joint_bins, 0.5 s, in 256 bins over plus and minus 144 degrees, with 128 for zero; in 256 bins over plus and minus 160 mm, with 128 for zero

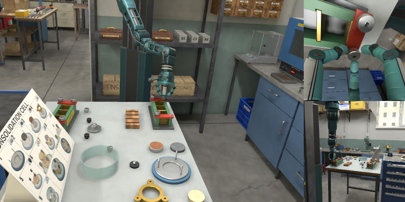R joints -70 36 55 -20 -72 -132, 268 471 933, -19 -9 -98, -88 -42 21, 34, tips 0 -25 153, 22 12 152, -22 13 152. Torso joints 824. Base. Camera 1507 1109 1538, -78 -46 -42, -53 85 7

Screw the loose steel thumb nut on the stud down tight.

129 127 130 136 132 109 13 128 137 125 118 123 123 138 122 123 128 128 128 128
